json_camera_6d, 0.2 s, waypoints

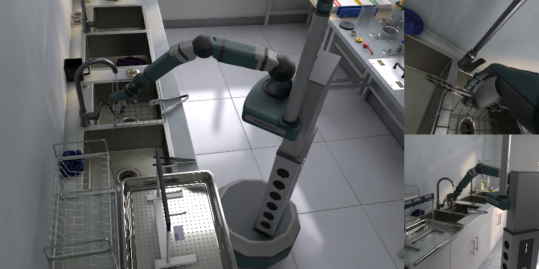R -419 -113 1919, -13 72 68, -97 -22 4, 17, tips 15 29 125, 25 59 126, 6 63 125. Base. Camera 1376, 7 -70 -71
{"arm": {"position": [-0.419, -0.113, 1.919], "rotation": [-0.183, 0.658, -0.730, -0.974, -0.221, 0.045], "gripper": 0.017, "thumb": [0.015, 0.029, 0.125], "index": [0.025, 0.059, 0.126], "middle": [0.006, 0.063, 0.125]}, "base": [0.000, 0.000, 0.000]}

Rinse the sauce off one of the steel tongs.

{"arm": {"position": [-0.419, -0.114, 1.919], "rotation": [-0.181, 0.660, -0.729, -0.974, -0.221, 0.043], "gripper": 0.002, "thumb": [0.016, 0.032, 0.125], "index": [0.024, 0.056, 0.125], "middle": [0.006, 0.062, 0.125]}, "base": [0.000, 0.000, 0.000]}
